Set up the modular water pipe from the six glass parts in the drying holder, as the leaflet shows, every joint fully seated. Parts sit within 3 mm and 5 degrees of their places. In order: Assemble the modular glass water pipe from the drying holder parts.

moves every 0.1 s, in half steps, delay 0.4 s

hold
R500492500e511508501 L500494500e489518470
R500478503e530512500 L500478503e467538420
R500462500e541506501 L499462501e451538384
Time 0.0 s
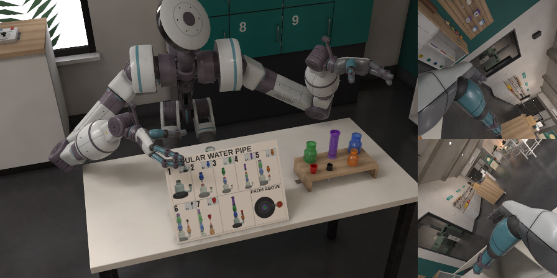C533 R470730598599511499497514401119t521486652i530630654m506630655e337789674 L640692645514504401401496486119t521513652i530370654m506370654e623783759

R503504497e497498500 L502506496
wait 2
R503488503497500500500e478472496
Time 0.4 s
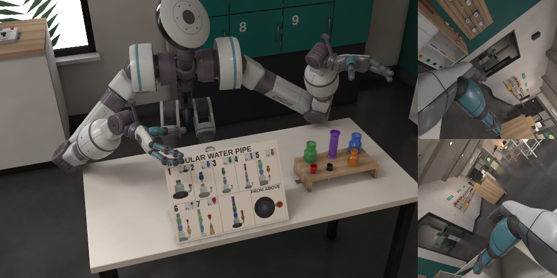C533 R470730598599511499497515401119t521486652i530630654m506630655e343794674 L640690646514504401401496486119t521514652i530370654m506370654e621785754

hold
hold
B496500499
B487498495
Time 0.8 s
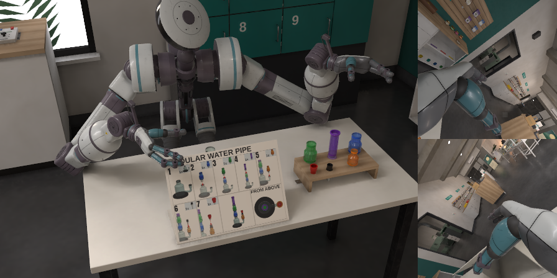C533 R470729598599511499497515401119t521486652i530630654m506630655e341792673 L640690645514504401401496486119t521514652i530370654m506370654e621785753

B477497490
B466496486
B457495483
L500498506 B449494479
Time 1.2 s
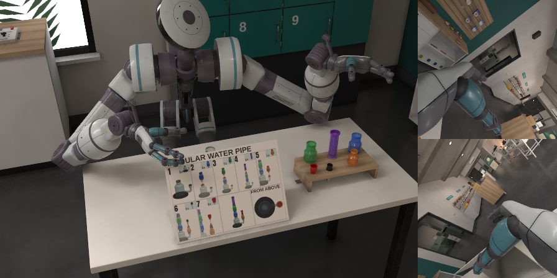C533 R469729599599511498497515401119t521486652i530630654m506630655e339790676 L639691645514504401401496486119t521514652i530370654m506370654e621785755

B443494476
B438493474
B434493473
B433493472
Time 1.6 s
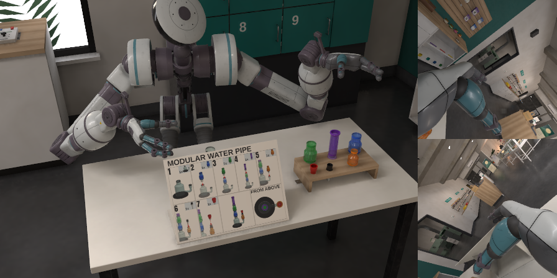C533 R456728617599511493492514401119t521486652i530630654m506630655e330790700 L629690655509504400400496491119t521514652i530370654m506370654e615785764

B433493472
B435493473
B439493475
B444494477
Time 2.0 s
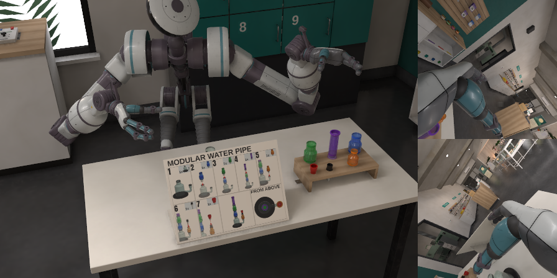C533 R438728646598511485484514402119t521486652i530630654m506630655e319790738 L613690670500504400400496499119t521514652i530370654m506370654e609785779

B450495480
B458495483
B468496486
B478497490
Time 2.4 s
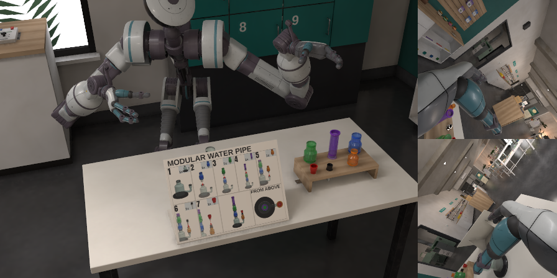C533 R422728675597511477476514404119t521486652i530630654m506630655e312790776 L599690685493504400400496507119t521514652i530370654m506370654e603785794

B488499495
hold
hold
hold
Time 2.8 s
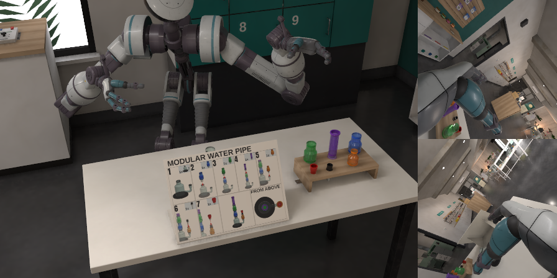C533 R415728691596511473472514405119t521486652i530630654m506630655e309790797 L592690694489504401401496511119t521514652i530370654m506370654e601785803

hold
hold
hold
hold
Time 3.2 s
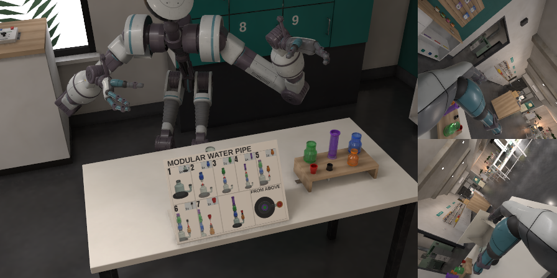C533 R415729691596511473472514405119t521486652i530630654m506630655e309790798 L592690694488504401401495512119t521514652i530370654m506370654e601785803

hold
hold
hold
E500492
E500468
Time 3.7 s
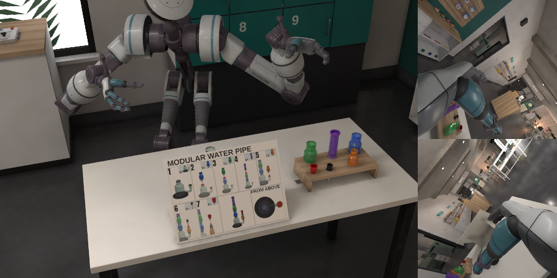C533 R415728692596511473472514405119t521486652i530630654m506630655e309790798 L592690694488504401401496512119t521514652i530370654m506370654e601785803

E501435
E501404
E501387
E501390
E501411
E501445
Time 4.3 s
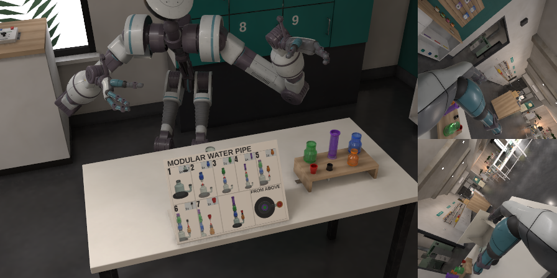C533 R415728692596511473472514405119t521486652i530630654m506630655e309790798 L592690694488504401401496512119t521514652i530370654m506370654e601785803

hold
hold
hold
hold
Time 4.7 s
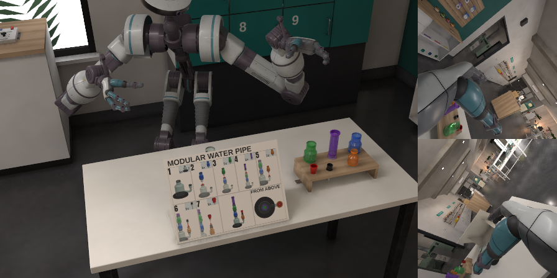C533 R415728692596511473472514405119t521486652i530630654m506630655e309790798 L592690694488504401401496512119t521514652i530370654m506370654e601785803

hold
hold
hold
Li499500500m500510500
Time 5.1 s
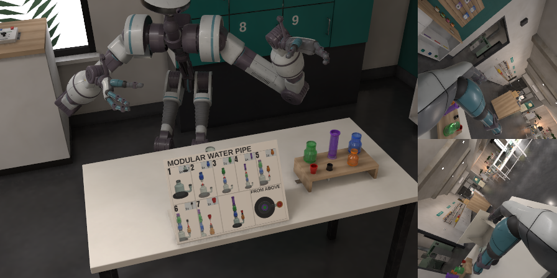C533 R415728692596511473472514405119t521486652i530630654m506630655e309790798 L592690694488504401401496512119t521514652i530370654m506370654e601785803

Li496500500m500537493
Li493500499m501565468
Li493500499m502561450
Lm503537448
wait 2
Lm500500496
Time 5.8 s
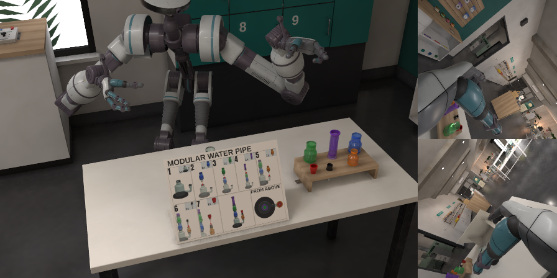C533 R415728692596511473472514405119t521486652i530630654m506630655e309790798 L592690694488504401401496512096t521514652i525371653m505423636e601785803

hold
Lm500500499
hold
hold
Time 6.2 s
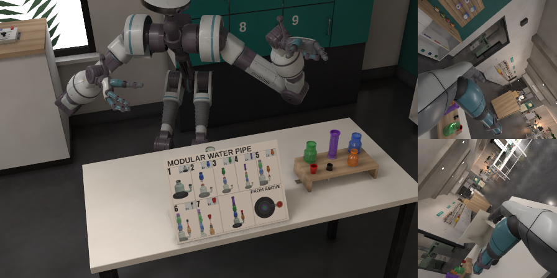C533 R415728692596511473472514405119t521486652i530630654m506630655e309790798 L592690694488504401401496512086t522514652i522371653m508445593e601785803

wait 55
L503502499i500503501
L516508494507500500500t500496501i500511502
L535516488516498498500t500493502i500514502
L553532483524498497500t500490501i500514501
L568548478529496496500t500489500i500511500
L573560477534496496500t500489500i500511500e519476522
L573566477536496498500t500490500i500511500e521472522
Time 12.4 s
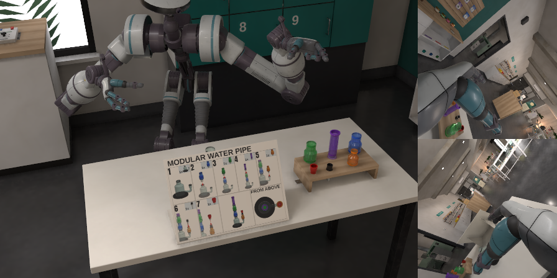C533 R415728692596511473472514405119t521486652i530630654m506630655e309790798 L595692693489510401401495511077t522511653i522381655m508446593e602784804

L572568479536494498500t500490500i500505500e519470518
L569572477535494495500t500489500i500505500e519470515
L566574474535496495500t500490500e518468512
L565578476536496498500t500495500i500509500m500500499e517468507
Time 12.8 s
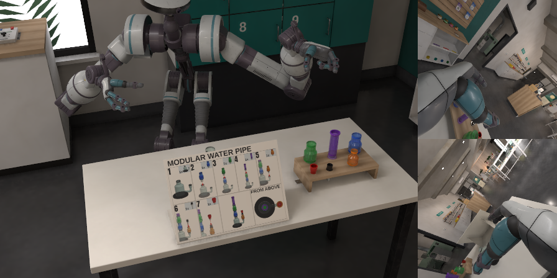C533 R415728692596511473472514405119t521486652i530630654m506630655e309790798 L610705688491533406400495508057t522497653i522395655m508446593e605779808

L562578477534494496500t500501500i500501500m501500500e518464505
L558580474532494495500t500499500m500500501e518462502
L552584473532496495500t500498500m500500501e517460500
L548586472531496497500
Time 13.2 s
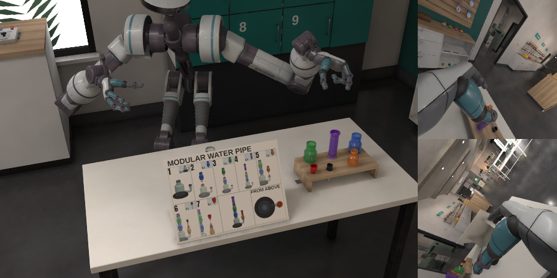C533 R415728692596511473472514405119t521486652i530630654m506630655e309790798 L625723683495556417400496504042t522486653i522401655m508446593e609773811

L542588470529496496500
L534584472527496496500
L519570476518496498500
L510550482513498499500e507474493
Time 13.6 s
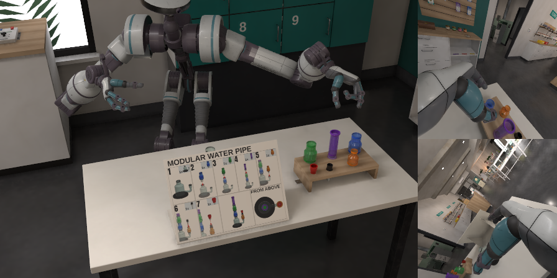C533 R415728692596511473472514405119t521486652i530630654m506630655e309790798 L637742678499574433400498500041t522485653i522400655m508446593e612765811

L504526491
L499506497
hold
hold
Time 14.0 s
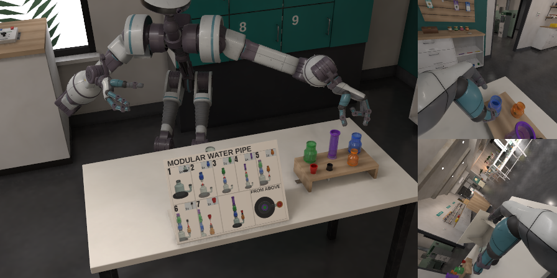C533 R415728692596511473472514405119t521486652i530630654m506630655e309790798 L642758673501584446400499498041t522484653i522400655m508446593e614759809

L501512491t499498500i499502500
L502524482t499500500i499500500
L503530478t500492499i501508499m500500498
L500530478t500499500i500501500m500500499
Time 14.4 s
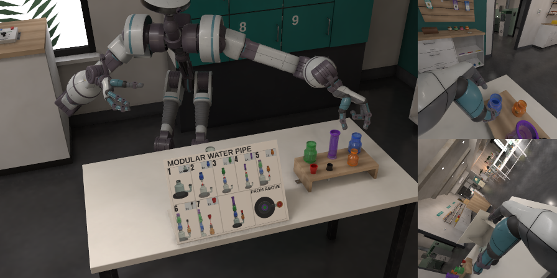C533 R415728692596511473472514405119t521486652i530630654m506630655e309790798 L642758673501584446400500498041t522484653i522400655m508446593e615758809

L500526483t500498500i500502500
L502520487t501490499i501510499m500500498
L502512494t500499500i500501500m500500501
L499504497i500498500
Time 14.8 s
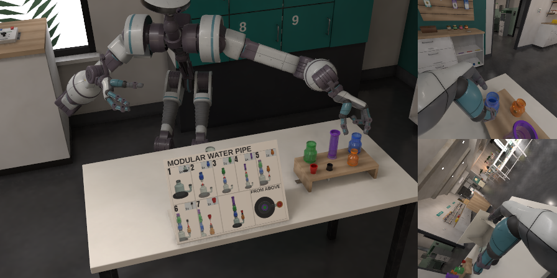C533 R415728692596511473472514405119t521486652i530630654m506630655e309790798 L643763669501584446400500498035t521481653i522404654m508446592e615757808

hold
hold
Lt500498500i500502500
Lt500494500i500505500
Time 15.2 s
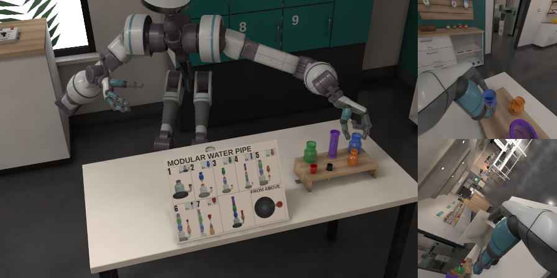C533 R415728692596511473472514405119t521486652i530630654m506630655e309790798 L643767667501584446400500498028t522476653i522409654m508446592e615757806

Lt500491500i501509500
Lt500489500i501510500
Lt500490500i501511500
Lt500498500i500502500m500500499
Lt500495498i500505498m500500497
